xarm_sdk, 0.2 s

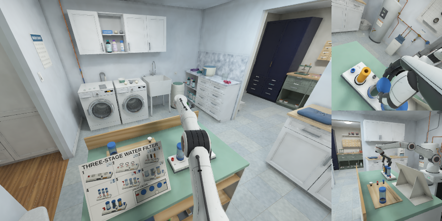R 668 -184 1022, 1 -1 -100, -93 -37 0, 51, tips 23 29 177, 34 101 178, 9 101 178, -14 61 79, -31 59 72. Base. Camera 31 138 1644, 86 -18 -48, -20 -98 0
arm.set_servo_cartesian([668.4, -183.9, 1021.6, -179.8, -0.4, -68.5])
arm.set_gripper_position(316)
arm.move_thumb(23.1, 29.0, 176.8)
arm.move_index(34.4, 101.1, 178.4)
arm.move_middle(9.1, 100.8, 177.9)
arm.move_ring(-14.3, 61.1, 79.5)
arm.move_little(-31.3, 59.5, 72.2)
base.move(0.0, 0.0, 0.0)

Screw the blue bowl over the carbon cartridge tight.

arm.set_servo_cartesian([668.8, -183.1, 1020.9, -180.0, 0.3, -66.2])
arm.set_gripper_position(332)
arm.move_thumb(23.1, 27.6, 176.7)
arm.move_index(34.4, 103.1, 178.3)
arm.move_middle(9.1, 102.8, 177.9)
arm.move_ring(-14.7, 60.8, 79.6)
arm.move_little(-30.7, 59.4, 72.3)
base.move(0.0, -0.1, 0.0)
